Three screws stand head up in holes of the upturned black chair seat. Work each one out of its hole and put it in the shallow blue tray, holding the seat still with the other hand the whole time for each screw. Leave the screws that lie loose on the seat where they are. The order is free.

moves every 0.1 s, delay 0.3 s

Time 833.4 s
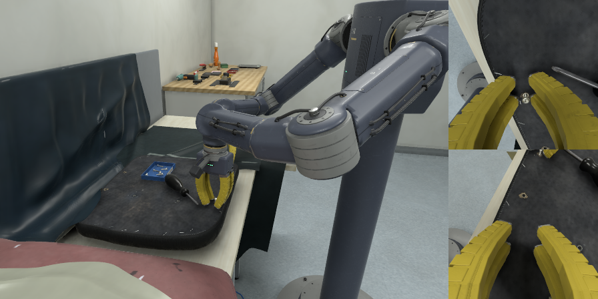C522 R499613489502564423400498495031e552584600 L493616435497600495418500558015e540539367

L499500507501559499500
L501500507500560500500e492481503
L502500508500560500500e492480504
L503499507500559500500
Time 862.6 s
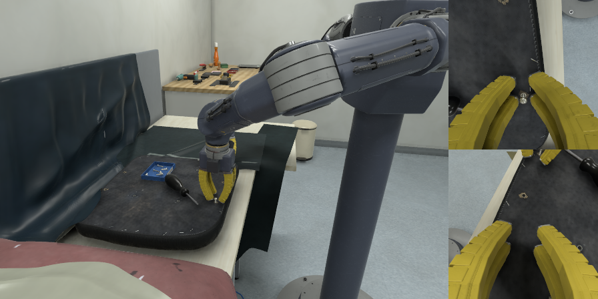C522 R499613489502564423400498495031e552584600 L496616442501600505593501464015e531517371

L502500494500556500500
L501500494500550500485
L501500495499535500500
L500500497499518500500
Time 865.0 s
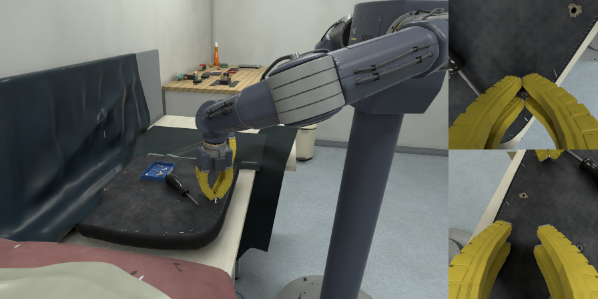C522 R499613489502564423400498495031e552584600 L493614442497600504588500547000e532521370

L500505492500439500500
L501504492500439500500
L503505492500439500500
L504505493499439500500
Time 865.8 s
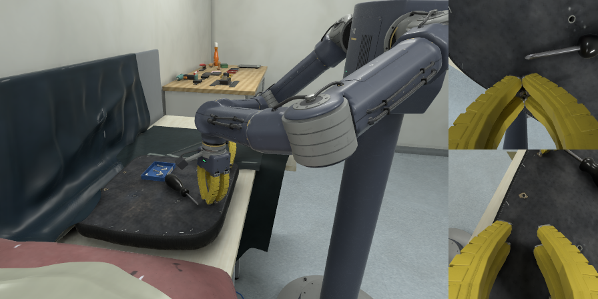C522 R499613489502564423400498495031e552584600 L492615436496600497428500569000e540539367

L508504499500439500500
L508504500500440500500
L508504502499442499500
L507504503499448499514e506518505
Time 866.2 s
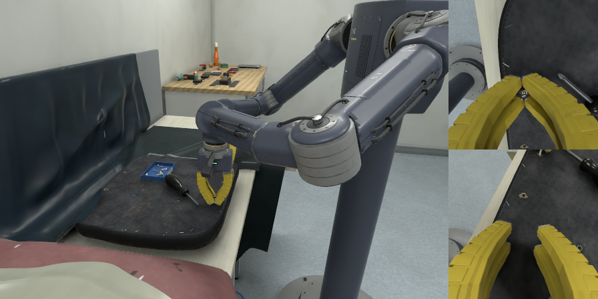C522 R499613489502564423400498495031e552584600 L495614435500600495400500498000e543545367

L505505502499464499500
L504505501500481499500
L502504500500492499500
hold
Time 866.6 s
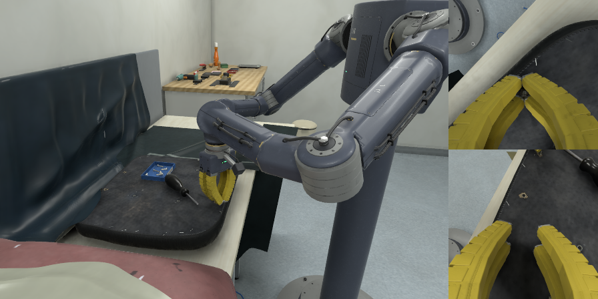C522 R499613489502564423400498495031e552584600 L497614436503600497431500428000e546553368

hold
hold
hold
hold
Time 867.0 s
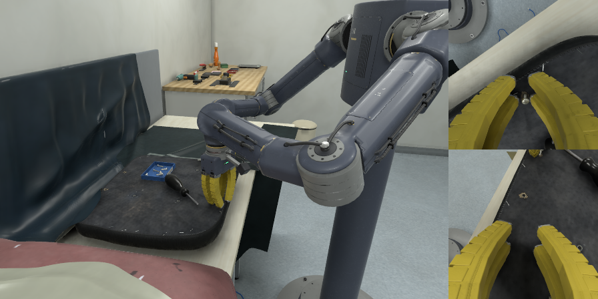C522 R499613489502564423400498495031e552584600 L498615436504600497439500421015e547556369

L497500498500521500504
L495501496500544500500
L493501495500555500500
L493500497500558500500
L492499499500559500500
L492500501500559500500
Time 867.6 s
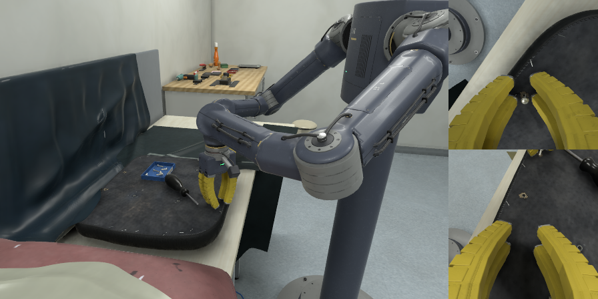C522 R499613489502564423400498495031e552584600 L497616435503600495412500453021e545552368

L493500502500560500500
L493500504501560500500
L494499505501560500500
L496500506500559500500
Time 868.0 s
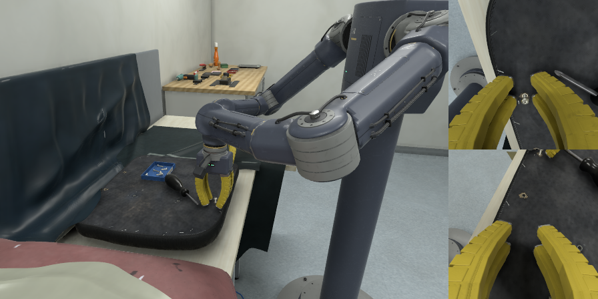C522 R499613489502564423400498495031e552584600 L493616435497600495412500548020e541541367

L498500507500559500500
L498500508500560500500
L500500508500560500500
L502500507500559499500
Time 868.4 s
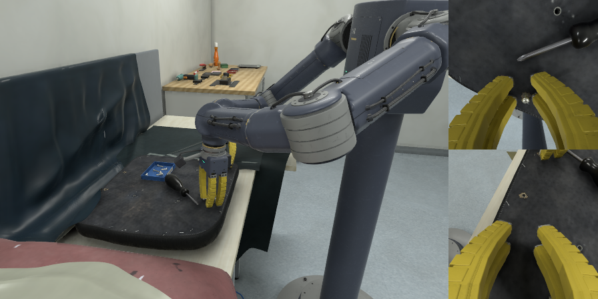C522 R499613489502564423400498495031e552584600 L491616437495600499482500598020e538534367

L504500506500559499500
L505500505500560500500
L506500504501560500500e493480504
L506499503500559499500e493480505
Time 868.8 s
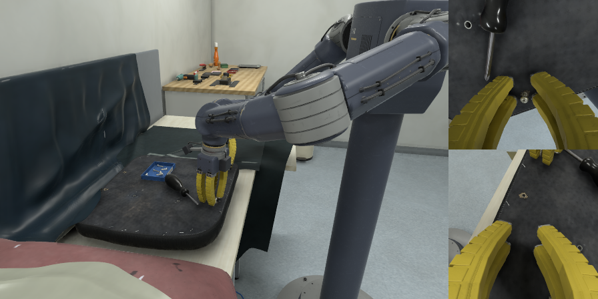C522 R499613489502564423400498495031e552584600 L492616441496600503566500575020e534527369

L507499501500559499500e493482506
L507500500500560500500
L507500497500560500500
L506500496500559499500
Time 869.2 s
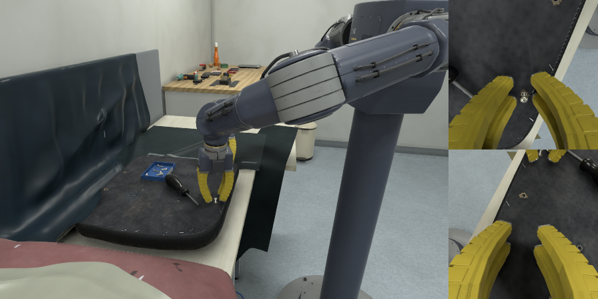C522 R499613489502564423400498495031e552584600 L495616442500600505600500496020e532519371

L505500495500559499500
L504500494500559500500
L503500493500557500500
L501500494500551500480
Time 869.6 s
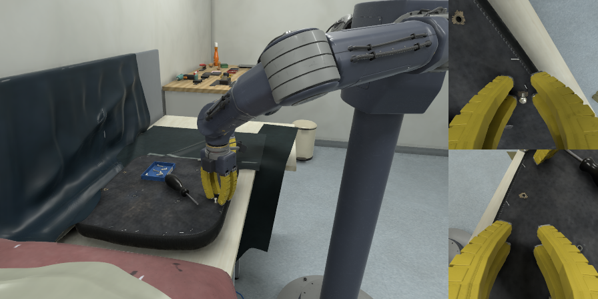C522 R499613489502564423400498495031e552584600 L498616440504600503560500420020e529511373

L500500496499534499500
L500501498499517499500
L499500499500507500500
hold
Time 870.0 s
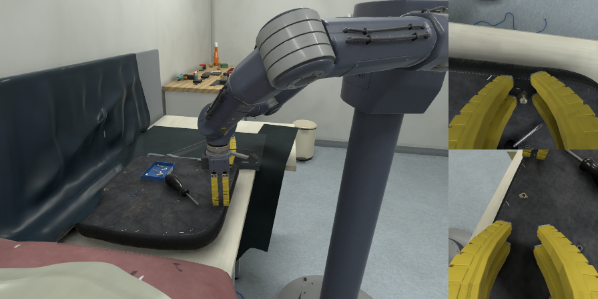C522 R499613489502564423400498495031e552584600 L499616438505600500493500400020e527506376

hold
hold
hold
hold
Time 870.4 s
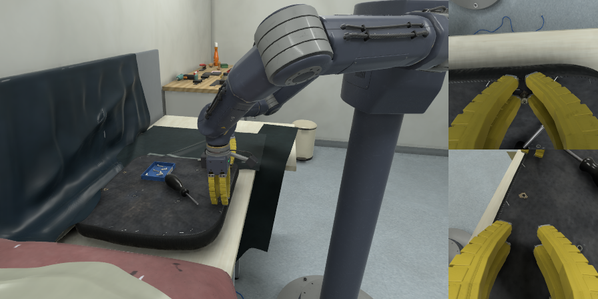C522 R499613489502564423400498495031e552584600 L499615438505600500486500401007e527505376

hold
L499503502500478500500
L499503505500455500500
L498503506500444500500
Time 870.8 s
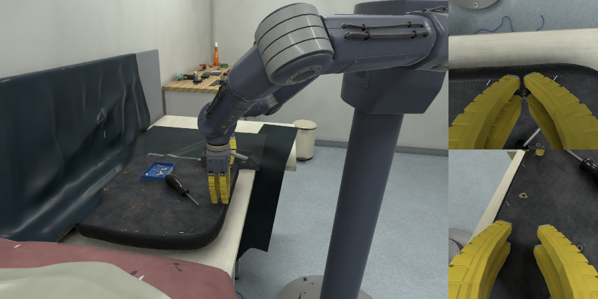C522 R499613489502564423400498495031e552584600 L499615438505600500486500401004e527505376

L496503506500441499500
L495503505501440499500
L494504503501440500500
L493504502500439500500
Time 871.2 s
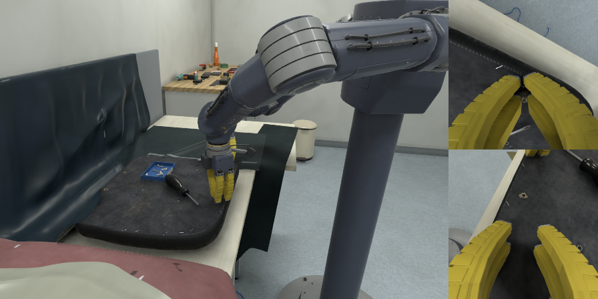C522 R499613489502564423400498495031e552584600 L498615440504600502548500412003e528509374

L492504500500439500500
L492504498500439500500
L493504496501439501500
L493504495500439501500e508516494
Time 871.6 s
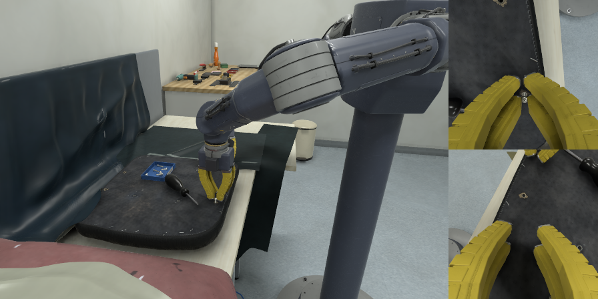C522 R499613489502564423400498495031e552584600 L495615442501600504598500482003e531516372

L495504493500439500500
L496504492500439500500
L498504491500439500500
L500504491500439500500
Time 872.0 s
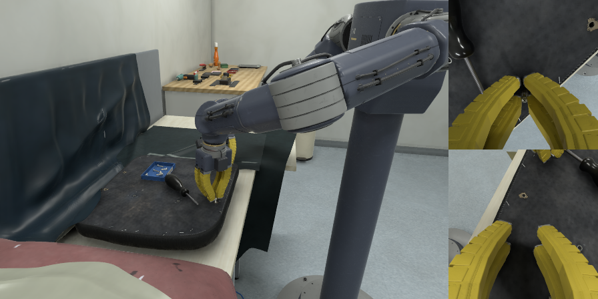C522 R499613489502564423400498495031e552584600 L492615441497600504576500565003e533523369

L501504491500439500500
L503504491499440500500
L505504492499440500500
L506504493499439500500
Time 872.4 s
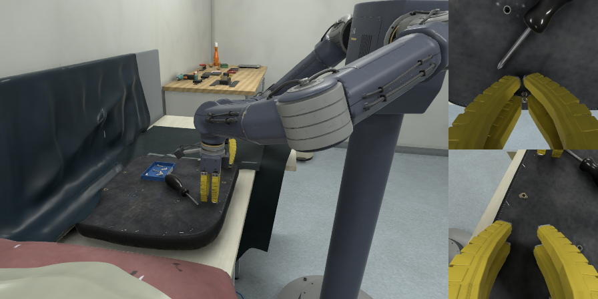C522 R499613489502564423400498495031e552584600 L491615438495600500485499599003e537533367

L507504494500439500500
L508504496500440500500
L509504498499440499500
L509504500499439499500
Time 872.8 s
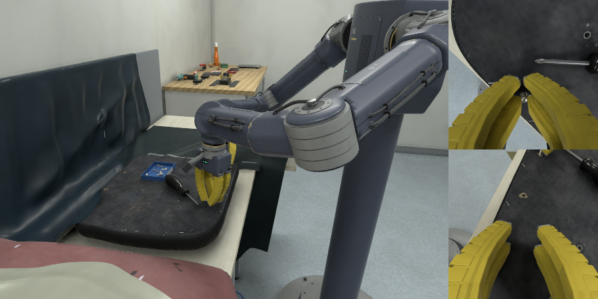C522 R499613489502564423400498495031e552584600 L492615435496600496420499560003e540538367

L508504501500439499500e508520503
L507504503500443500500
L506504504500448499513
L504504503500464499500
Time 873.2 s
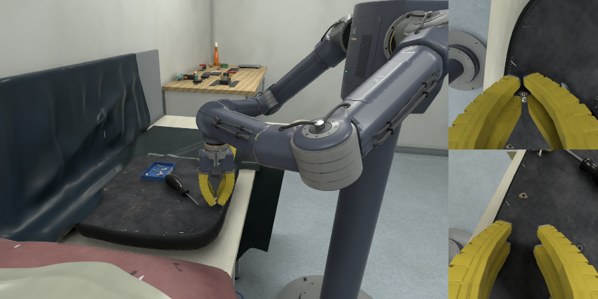C522 R499613489502564423400498495031e552584600 L496615435501600495406500465003e544549367

L502504501500481499500
hold
hold
L500502500500499500500
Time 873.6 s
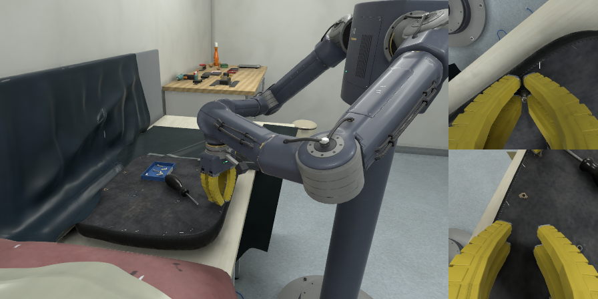C522 R499613489502564423400498495031e552584600 L498615436504600497436500423003e546554368

hold
hold
hold
L497500498500522500500
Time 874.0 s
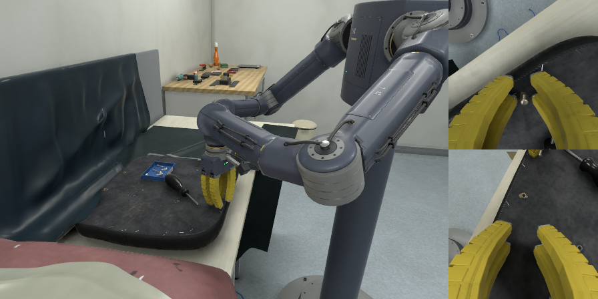C522 R499613489502564423400498495031e552584600 L498616436504600497439500421020e547555368

L495500497500544500500
L493499497500555500500
L493499498500558500500
L492500499500559500500
L493500500500559500500
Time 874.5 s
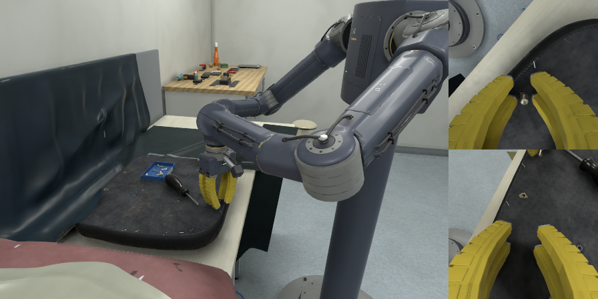C522 R499613489502564423400498495031e552584600 L496616435502600496412500452020e544549367

L493500502500560500500
L493500504500560500500
L494500506500559500500
L496499506500559500500
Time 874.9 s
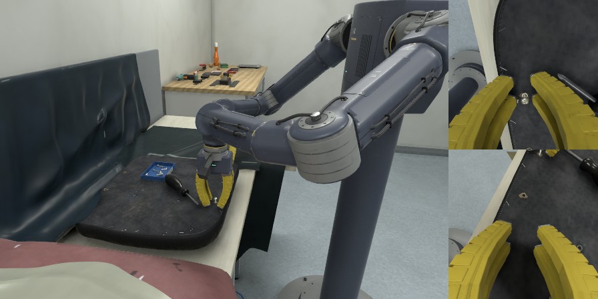C522 R499613489502564423400498495031e552584600 L493616435498600495408500538020e541540367

L497499507500560499500
L498500508500560499500
L500500508501559500500
L503500507501559500500
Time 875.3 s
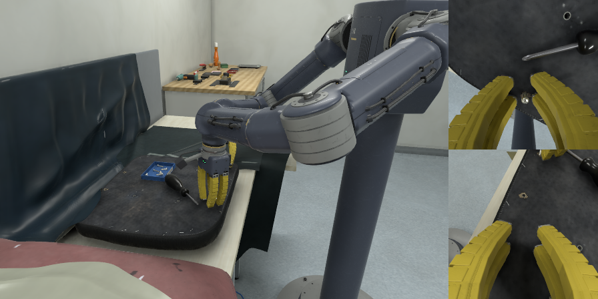C522 R499613489502564423400498495031e552584600 L491615437495600498472500596020e537533367

L504500506500559500500
L505500506500559500500
L506500504500560499500e492480505
L507500502500560499500
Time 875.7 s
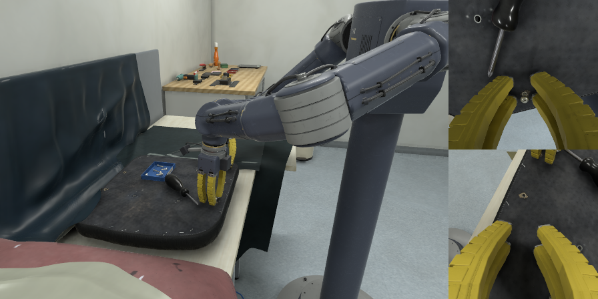C522 R499613489502564423400498495031e552584600 L492615440495600503557500582020e534526369

L506500501500559499500
L507500499500559499500
L507500497500560500500
L507500496500560500500
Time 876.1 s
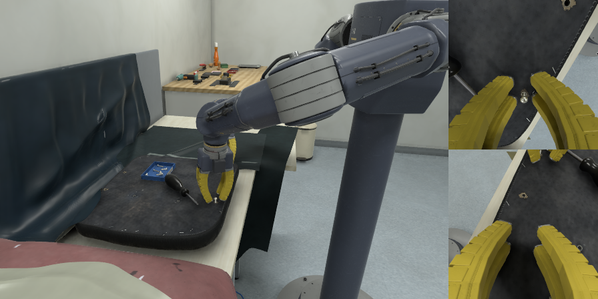C522 R499613489502564423400498495031e552584600 L494615442499600505598500518020e532520370

L505500495500560499500
L503500494500559499500
L502500493500556500500
L501500494500550500480
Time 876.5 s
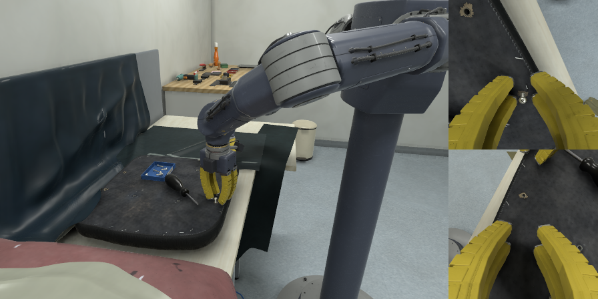C522 R499613489502564423400498495031e552584600 L498615441503600504568500427020e529511373

L500500496500534500500
L500500498499518499500
L500500499499507499500
L500500500500502500500
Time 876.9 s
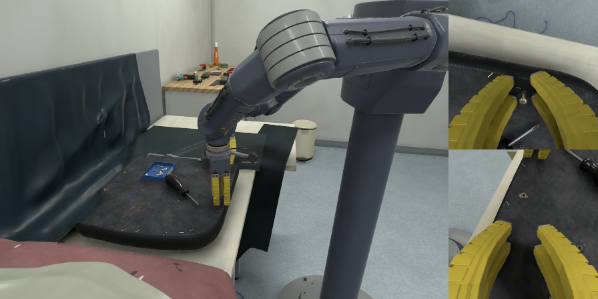C522 R499613489502564423400498495031e552584600 L498615438505600501503500400020e528506375

hold
hold
hold
hold
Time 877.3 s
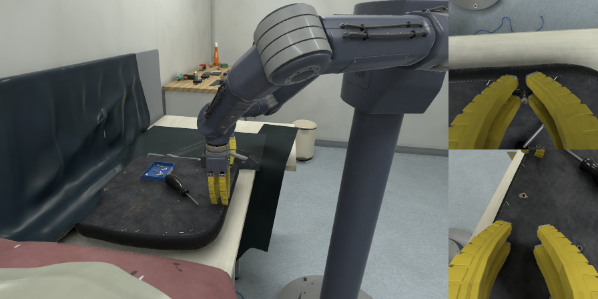C522 R499613489502564423400498495031e552584600 L498615438505600499486500401008e527505376

hold
L500504502500478500500
L499504505500455500500
L498504506500444499500
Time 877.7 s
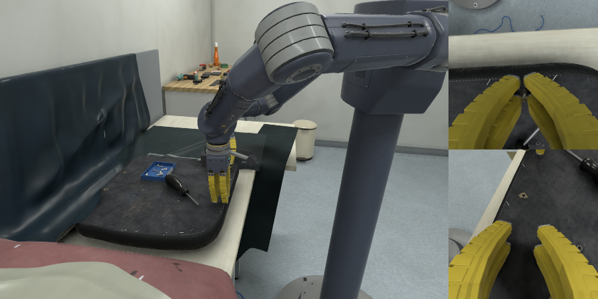C522 R499613489502564423400498495031e552584600 L498615438505600499486500401003e527505376

L496504506501441499500
L495504505501440500500
L494504503500439500500e506517494
L493504502500439500500e506517494
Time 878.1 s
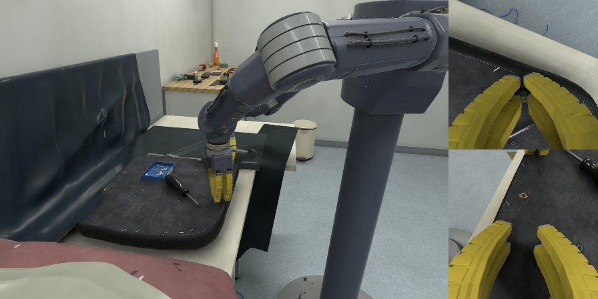C522 R499613489502564423400498495031e552584600 L498614440504600501538500408003e528509374

L492505500501439500500e507519493
L493507499501439500500
L493506497501439500500
L494505496501439500500
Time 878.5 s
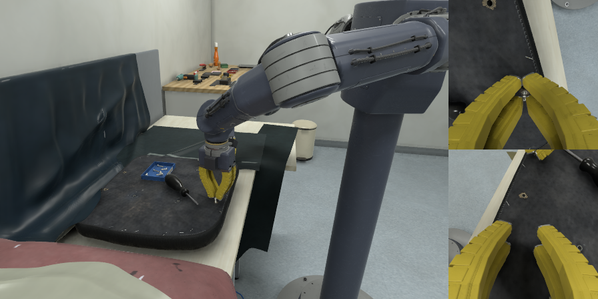C522 R499613489502564423400498495031e552584600 L495614442501600504598500482000e531517371

L494505495500439500500
L496505494500439500500
L497505493500440501500
L498505492500439501500
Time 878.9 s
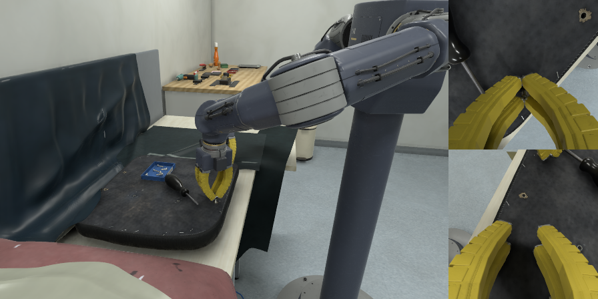C522 R499613489502564423400498495031e552584600 L492614441497600504576500565000e534524369

L500504492500439501500
L501504492500439500500
L503504492499440500500
L504505493499439500500
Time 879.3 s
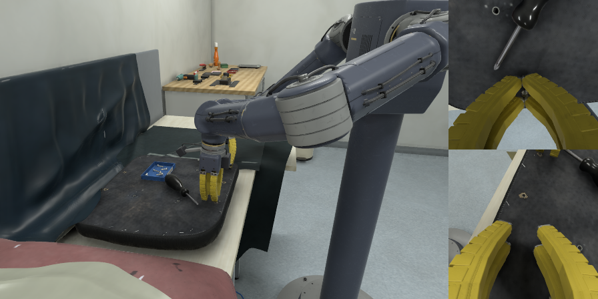C522 R499613489502564423400498495031e552584600 L491614438495600500496500600000e537532367

L506505494499439500500
L507504495499439500500e508518500
L507504497499440500500e508518501
L508504499499439500500e508521502
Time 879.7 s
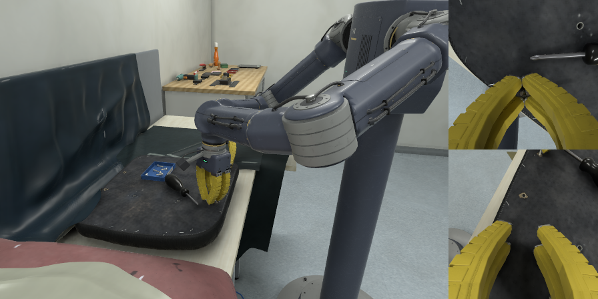C522 R499613489502564423400498495031e552584600 L492614435497600496420500560000e541540366

L508504500499439500500
L507504502500443500500
L506505503500449500519
L504505503499464499500
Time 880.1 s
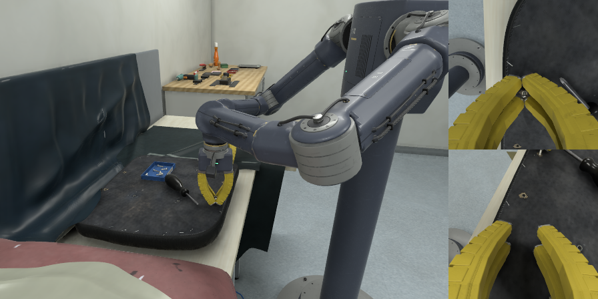C522 R499613489502564423400498495031e552584600 L496614435501600495403500475000e544548367

L502504501499481499500
L501504500500492499500
L500504500
hold
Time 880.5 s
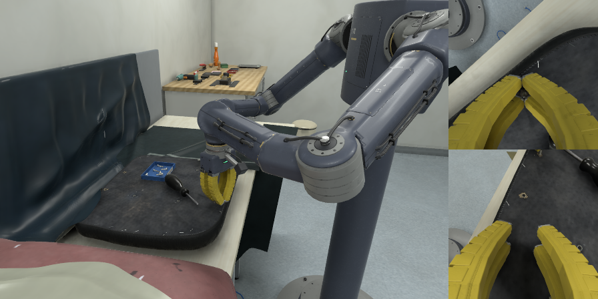C522 R499613489502564423400498495031e552584600 L498614436504600497436500423000e546554368

hold
hold
hold
L498500498500522500500
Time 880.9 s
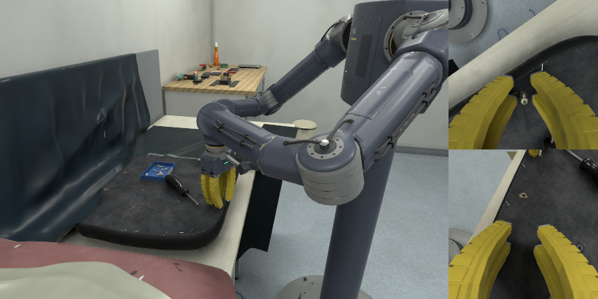C522 R499613489502564423400498495031e552584600 L498615436504600497439500421020e547555368

L496500496500544500500
L493500496500555500500
L492500498500558500500
L492500499500559500500
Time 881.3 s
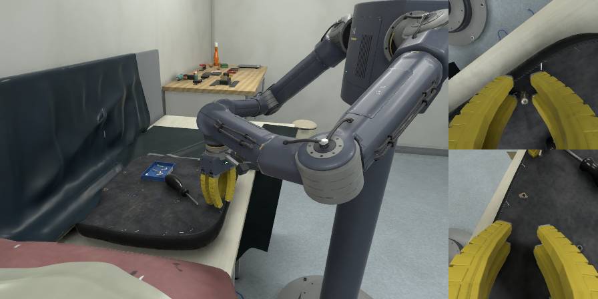C522 R499613489502564423400498495031e552584600 L497615435504600496423500436020e545551368

L493500500500559500500
L493500502501560500500
L493500504501560500500
L494500505500559500500
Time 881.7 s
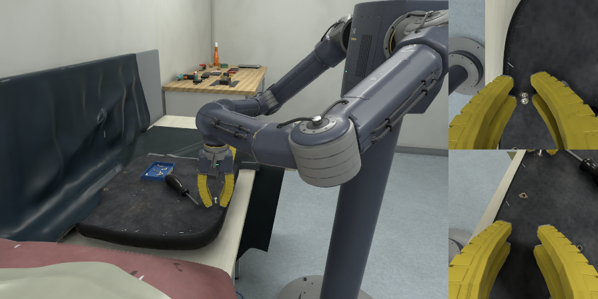C522 R499613489502564423400498495031e552584600 L494615434500600494400500506020e542544367

L495499507500559500500
L497499508500560500500
L499500508500559500500
L501500507500559500500e492481503
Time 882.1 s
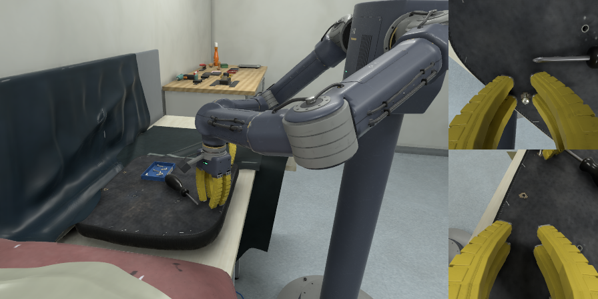C522 R499613489502564423400498495031e552584600 L491615436495600497451500587020e538534367

L502500507500560499500
L503500506500560499500
L505500505501559499500
L506500504501559500500
